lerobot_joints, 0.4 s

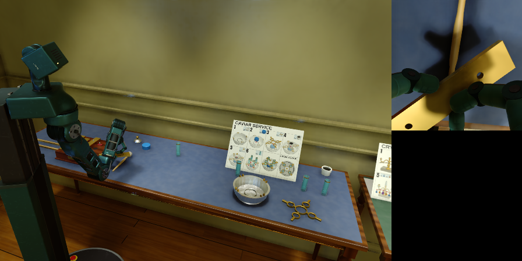R joints -58 21 118 40 -112 132, 236 371 85, 6 7 -100, 62 -78 -1, 23, tips 0 -30 138, 2 1 126, -24 14 139. Torso joints 594. Base. Camera 408 -1104 956, 18 88 -44, 98 -19 3
{"j1.pos": -58.2, "j2.pos": 20.6, "j3.pos": 118.0, "j4.pos": 39.8, "j5.pos": -112.2, "j6.pos": 132.0, "grip.pos": 16, "thumb_x.pos": 0.0, "thumb_y.pos": -30.3, "thumb_z.pos": 138.0, "index_x.pos": 1.6, "index_y.pos": 0.9, "index_z.pos": 126.2, "middle_x.pos": -24.0, "middle_y.pos": 13.9, "middle_z.pos": 139.0, "t1.pos": 593.8, "forward.pos": 0.0, "left.pos": 0.0, "turn_left.pos": 0.0}

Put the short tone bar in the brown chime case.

{"j1.pos": -68.9, "j2.pos": 28.9, "j3.pos": 108.6, "j4.pos": 42.7, "j5.pos": -112.0, "j6.pos": 125.3, "grip.pos": 6, "thumb_x.pos": 0.0, "thumb_y.pos": -12.1, "thumb_z.pos": 125.3, "index_x.pos": 1.6, "index_y.pos": 0.9, "index_z.pos": 125.2, "middle_x.pos": 0.0, "middle_y.pos": -2.1, "middle_z.pos": 119.0, "t1.pos": 594.0, "forward.pos": 0.0, "left.pos": 0.0, "turn_left.pos": 0.0}
